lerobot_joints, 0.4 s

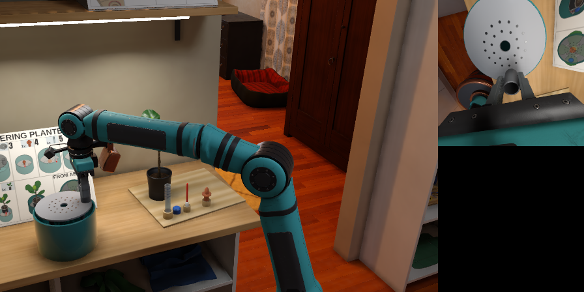R joints -23 11 79 0 90 136, 719 276 1031, 0 0 -100, 92 -39 0, 30. Camera -365 990 1779, 57 -71 -42, -77 -64 4
{"j1.pos": -22.8, "j2.pos": 11.3, "j3.pos": 78.7, "j4.pos": 0.0, "j5.pos": 89.5, "j6.pos": 135.5, "grip.pos": 27}

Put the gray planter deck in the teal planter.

{"j1.pos": -22.8, "j2.pos": 11.2, "j3.pos": 86.5, "j4.pos": 0.0, "j5.pos": 81.9, "j6.pos": 135.5, "grip.pos": 0}
